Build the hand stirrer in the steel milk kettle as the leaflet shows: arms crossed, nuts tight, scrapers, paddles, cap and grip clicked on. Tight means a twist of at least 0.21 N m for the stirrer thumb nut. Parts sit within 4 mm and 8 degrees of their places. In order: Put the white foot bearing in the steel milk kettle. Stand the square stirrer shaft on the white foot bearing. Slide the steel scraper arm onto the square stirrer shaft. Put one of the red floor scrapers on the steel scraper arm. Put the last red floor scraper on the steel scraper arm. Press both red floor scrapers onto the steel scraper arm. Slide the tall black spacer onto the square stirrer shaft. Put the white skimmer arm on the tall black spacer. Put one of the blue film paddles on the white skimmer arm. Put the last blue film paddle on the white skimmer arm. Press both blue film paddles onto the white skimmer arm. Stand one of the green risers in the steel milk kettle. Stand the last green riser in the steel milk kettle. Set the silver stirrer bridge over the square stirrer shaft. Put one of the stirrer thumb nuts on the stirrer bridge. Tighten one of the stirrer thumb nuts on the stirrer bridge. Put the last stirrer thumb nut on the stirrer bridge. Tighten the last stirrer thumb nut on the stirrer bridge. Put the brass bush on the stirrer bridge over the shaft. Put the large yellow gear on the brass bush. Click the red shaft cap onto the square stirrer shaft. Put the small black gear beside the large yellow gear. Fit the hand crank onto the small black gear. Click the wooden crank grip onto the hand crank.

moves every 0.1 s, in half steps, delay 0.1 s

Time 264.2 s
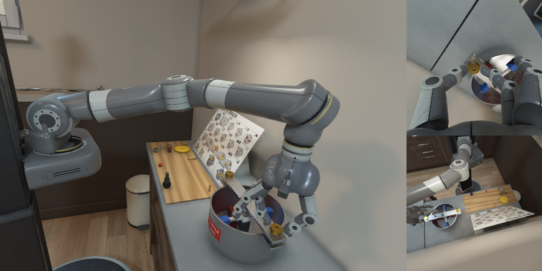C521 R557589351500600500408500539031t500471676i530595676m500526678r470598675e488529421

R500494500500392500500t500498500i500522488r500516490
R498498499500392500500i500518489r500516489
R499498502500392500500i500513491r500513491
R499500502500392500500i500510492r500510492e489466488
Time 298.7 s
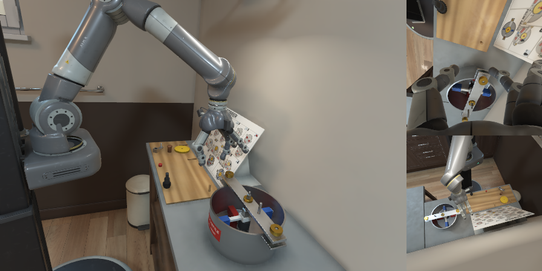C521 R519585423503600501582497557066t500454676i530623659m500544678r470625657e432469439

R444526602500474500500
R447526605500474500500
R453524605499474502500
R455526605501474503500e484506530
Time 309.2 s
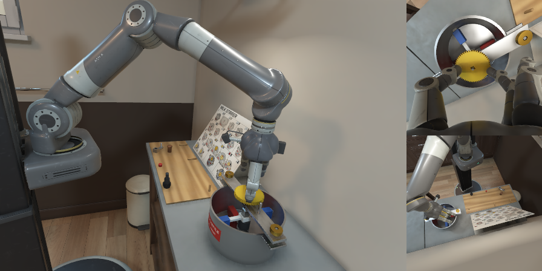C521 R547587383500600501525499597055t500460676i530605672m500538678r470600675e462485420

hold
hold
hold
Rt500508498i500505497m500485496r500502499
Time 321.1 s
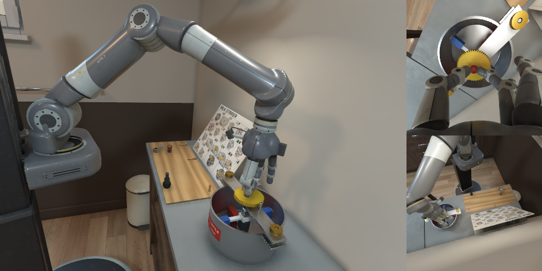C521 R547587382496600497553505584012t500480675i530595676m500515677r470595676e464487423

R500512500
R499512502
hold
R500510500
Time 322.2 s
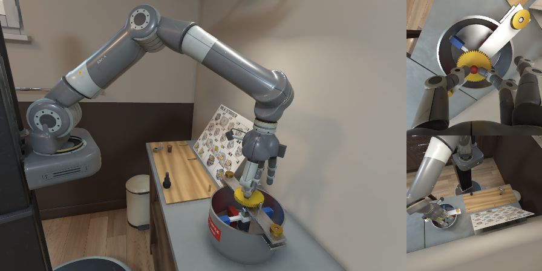C521 R547587382496600497553505584017t500478675i530595676m500518677r470595676e464487423

R494462504t500493500i500514492m500507500r500514492
R473466519t500495500i500517491r500520489e469474517
R446486537i500517490m500504501r500520488
R425504556500500500500i500515490r500517489
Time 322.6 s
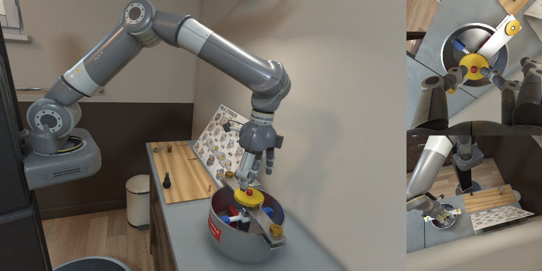C521 R541582387497600497553504584029t500473675i530610668m500525677r470612666e457482426

R411514566i500513490r500511491
R404522570501500498500i500510492r500507494
R404526570r500504497
R404526570502502501500
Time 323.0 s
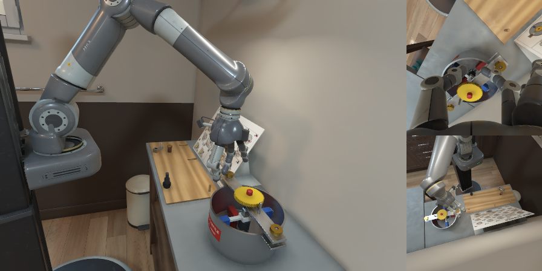C521 R521586402499600497553503584030t500472675i530623658m500525678r470624657e439470430

R404528570502502501500e427466504
R404528570503500499500i500501499e427470497
R404530570
R404530568502500501500
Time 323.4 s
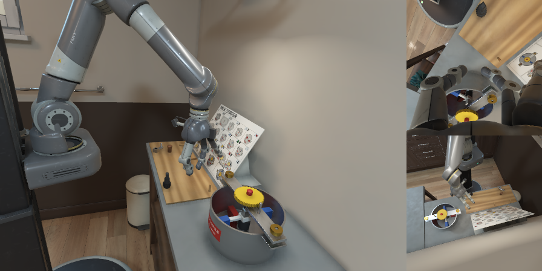C521 R500593418500600499554501584030t500472675i530624657m500525678r470625657e422463429

R407530566502500501500
R414530563
R426532554
R453534535
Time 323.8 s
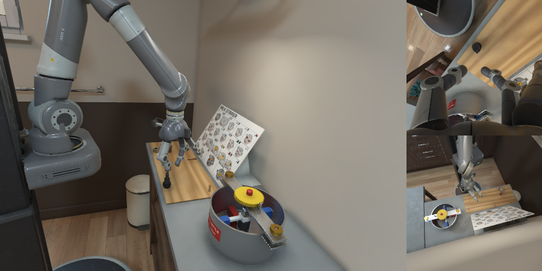C521 R481600432500600499554500584030t500472675i530624657m500525678r470625657e412460425

R475532517
R491520508
R497506501
hold
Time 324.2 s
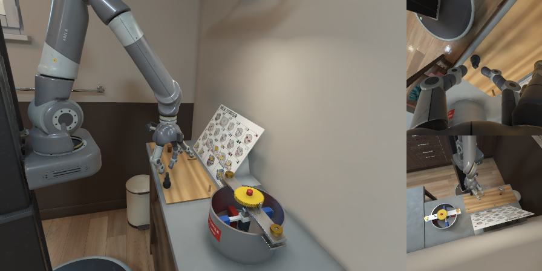C521 R478604434500600499554501584030t500472675i530624657m500525678r470624657e414460427

hold
R505514504
R506528506
R505534504
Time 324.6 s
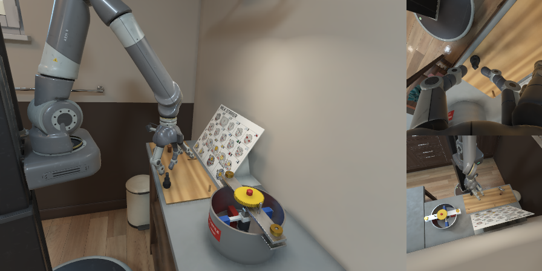C521 R479607435500600500554500584030t500472675i530624657m500525678r470624657e416462430

R502532501
R501532498
R500532500
R500530500
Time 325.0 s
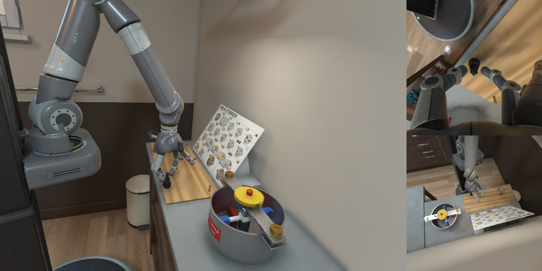C521 R479615435500600500554501584030t500472675i530624657m500525678r470624657e423465435

R500524500
R500512500
hold
hold
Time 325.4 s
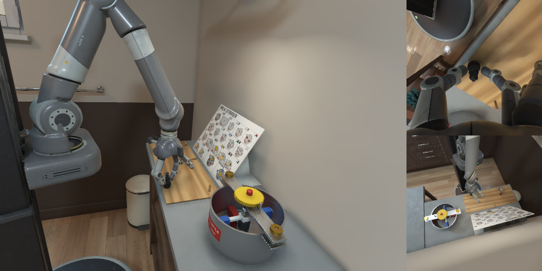C521 R479618435500600500554500584030t500472675i530624657m500525678r470624657e425466437

Rt500503501m500495500
Rt500510501
Rt500510500m500494500
Rt500506500m500494500
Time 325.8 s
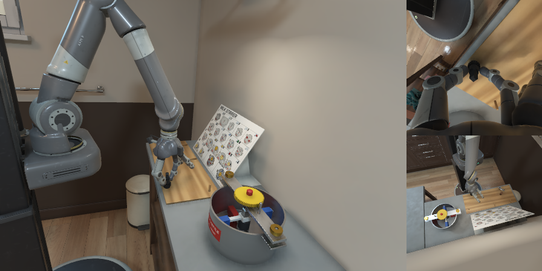C521 R479618435500600500554500584019t500479676i530624657m500521678r470624657e425466437

Rt500501499m500498499
Rt500505498i500498502m500491497r500499501
Rt500509496i500494505m500485494r500495504
Rt500512495i500493506m500482492r500491508
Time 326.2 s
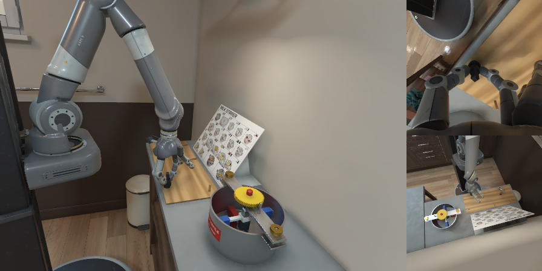C521 R479618435500600500554500584016t500480676i530622659m500519678r470623659e425466437

Ri500492506m500483493
Rt500512496i500492506m500482493r500492506
Ri500492506r500492506
Ri500492505r500492505
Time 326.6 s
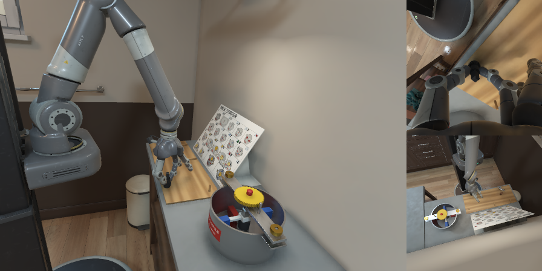C521 R479618435500600500554500584015t500480676i530613666m500519678r470613667e425466437

Ri500492505r500493505
R500496500i500492505r500495503
R500478500i500492505r500496502
R503456497i500492504r500499500
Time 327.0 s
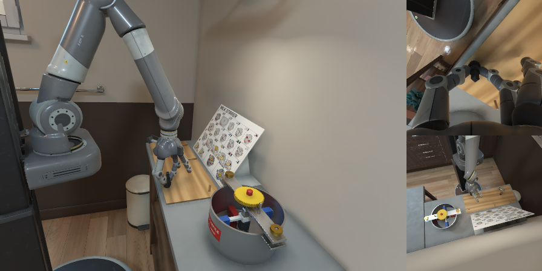C521 R479616435500600500554500584015t500480676i530603672m500519678r470605672e424465436

R520440483i500493503r500497501
R539434464i500495502r500495502
R562434446500496500500
R577438432500494500500i500498501r500494503e511500487
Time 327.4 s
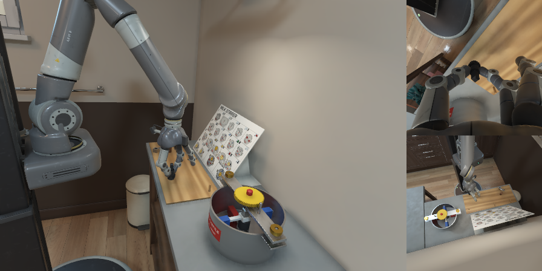C521 R487602428501600500553499585015t500480676i530596675m500519678r470600674e418462428

R583444426500492500500r500495502e528508499
R586448423500490500500e541512503
R589452422500490500500
R589456422500490500500
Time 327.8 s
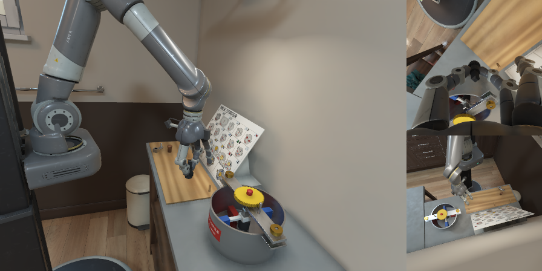C521 R505590411500600501547499588015t500480676i530595676m500519678r470595676e426464427

R589458422500490500500
R589458420501490498500
R589458420501490498500
R589458422501490498500
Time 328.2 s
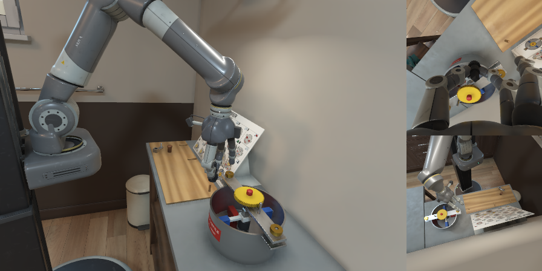C521 R522582395500600502540498591015t500480676i530595676m500519678r470595676e437468426

R589458420499490497500
R587460421499492497500e573548471
R581466425501496498500
R574474436
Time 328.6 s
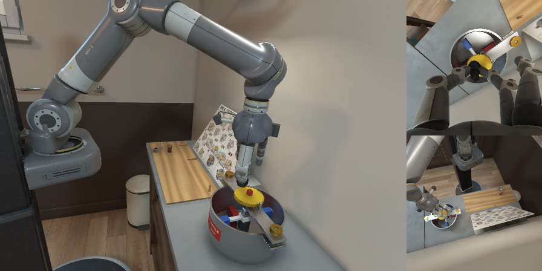C521 R542572377500600502534498594015t500480676i530595676m500519678r470595676e453478420

R551494453
R527512475
R511512491
hold
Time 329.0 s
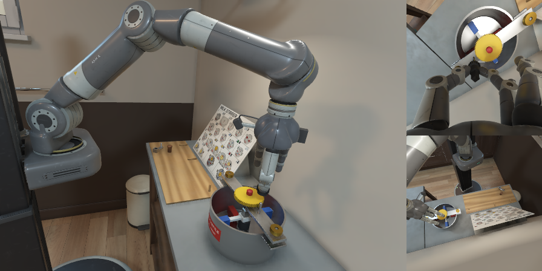C521 R551572368500600502534498594015t500480676i530595676m500519678r470595676e465487412

hold
hold
R497510501499502497500
R498522499499506496500
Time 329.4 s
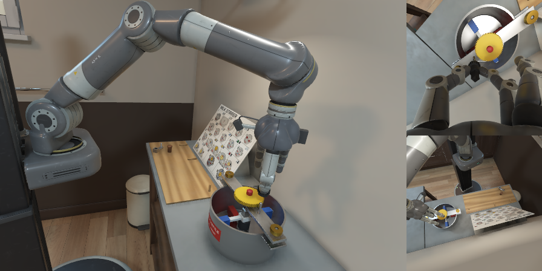C521 R551573368501600502534498594015t500480676i530595676m500519678r470595676e464487413

R498526499499508496500
R498524499501506498500
R498522499
R498518499
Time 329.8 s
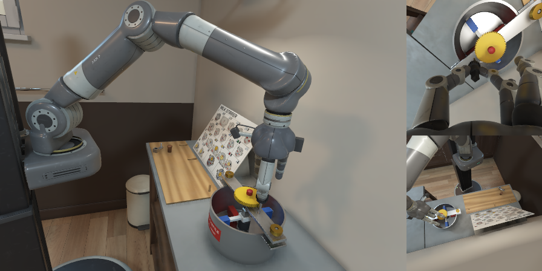C521 R551579368503600502538497592015t500480676i530595676m500519678r470595676e464487413

R500516500
R500514500
R500508500
hold
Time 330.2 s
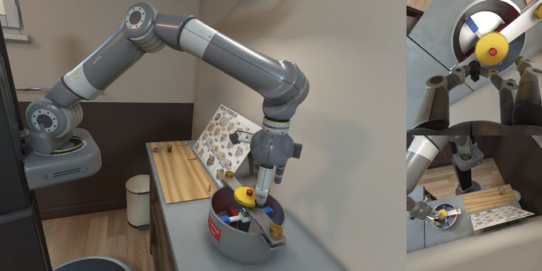C521 R551581368503600502538497592015t500480676i530595676m500519678r470595676e465488413

hold
R500514500
R500528500
R500528500
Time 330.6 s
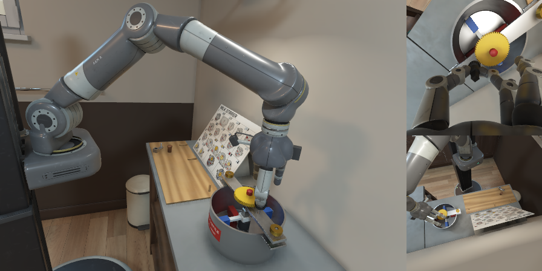C521 R551584368503600502538497592015t500480676i530595676m500519678r470595676e466489413

R498520499
R498510499
hold
hold
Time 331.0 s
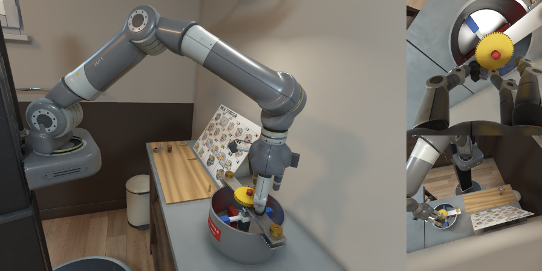C521 R551587368503600502538497592016t500480676i530595676m500520678r470595676e466489413

hold
Rt500505498m500491497
Rt500499500m500499500
Rt500498500m500501500
Rt500497500m500502500
Rt500496500m500503500
R500500500t500494500i500508496m500505500r500509496
Ri500517491r500519490
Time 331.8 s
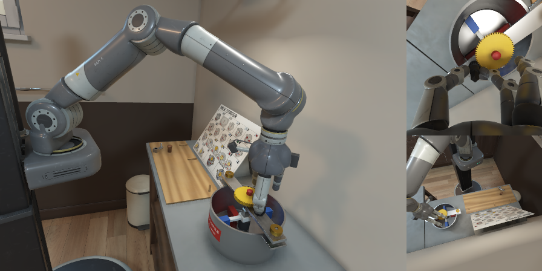C521 R551587368503600502538497592023t500477676i530595676m500523678r470595676e466489413

Rt500496500i500517490m500502500r500520488
Ri500516489r500516489
Ri500514490r500512491
R500488500r500509493
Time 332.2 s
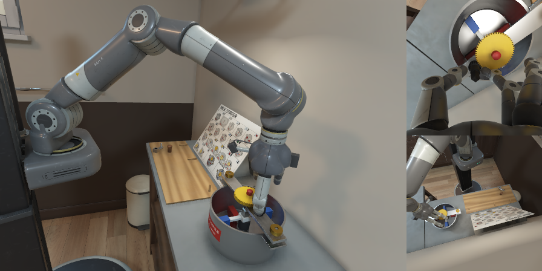C521 R551587368503600502538497592031t500472676i530615664m500526678r470617663e466489413

R500468500i500506495e494494506
R497448503i500502498r500502498
R492436512i500502498
R476450536i500504496
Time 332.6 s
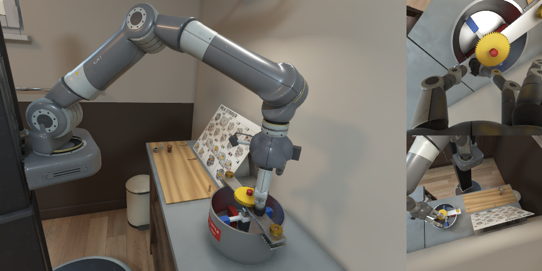C521 R551579369504600502538497592031t500472676i530621660m500526678r470624658e463486414

R452480571500496500500r500503497
R436506595499488502500
R429516601499478502500i500504496
R430520599499470502500e432458535
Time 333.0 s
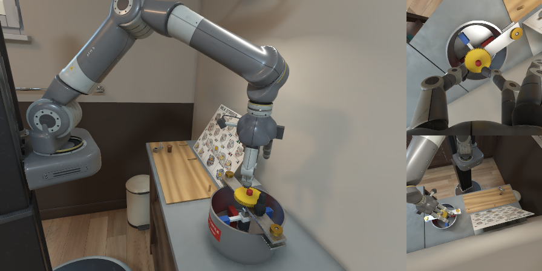C521 R540576385504600502532497595031t500472676i530622660m500526678r470622659e449475422

R430522599499464502500
R430524599499460502500
R431524597499458502500
R431524597499458502500
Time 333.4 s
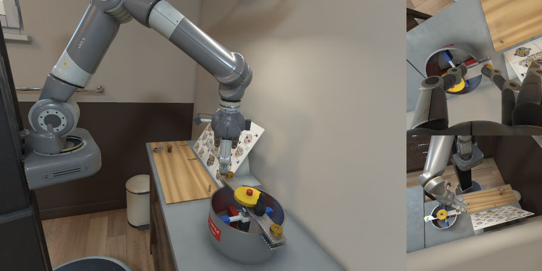C521 R524581407503600502504498600031t500472676i530622660m500526678r470622659e435467426

R432524600499458502500
R432524600499460502500
R430522599499460502500
R431524597499458502500
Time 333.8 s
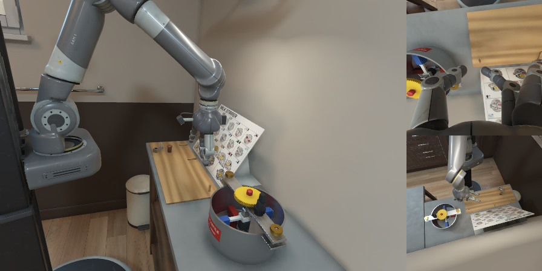C521 R509586429502600501473499596031t500472676i530622660m500526678r470622659e424463427

R432524598499458502500
R432524598499460502500
R430524599501460503500
R430524599502458501500
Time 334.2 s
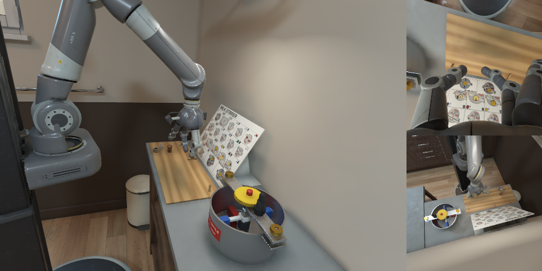C521 R494592451501600501444500583031t500472676i530622660m500526678r470622659e419462429

R431524597500458500500e483502526
R431524597500458500500
R430524599500460500500
R431524597500462500500
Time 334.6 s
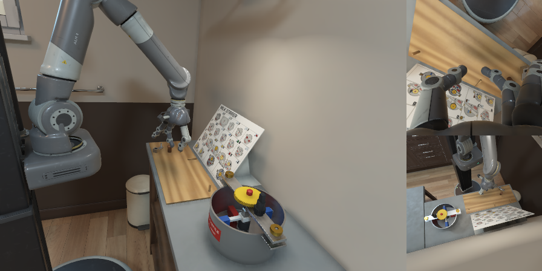C521 R479597473501600500420500560031t500472676i530622660m500526678r470622659e416463435

R432524598502466501500
R432524598501474503500
R432526598500482500500
R436528593502490501500
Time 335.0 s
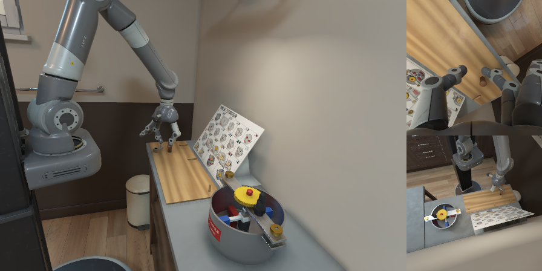C521 R466602493500600500409500542031t500472676i530622660m500526678r470622659e415465442

R439528583
R454528565502500501500e491520548
R472532539
R488526517
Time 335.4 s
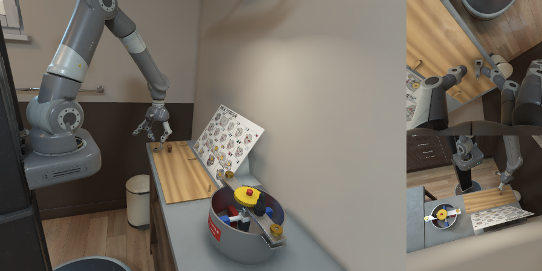C521 R452609512500600499407500537031t500472676i530622660m500526678r470622659e414470456

R499512504
hold
hold
hold
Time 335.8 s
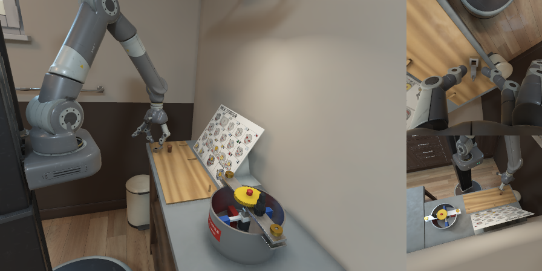C521 R452612513500600500407500538031t500472676i530622660m500526678r470622659e415471457

R501514498
R501528498
R501534498
R501534498
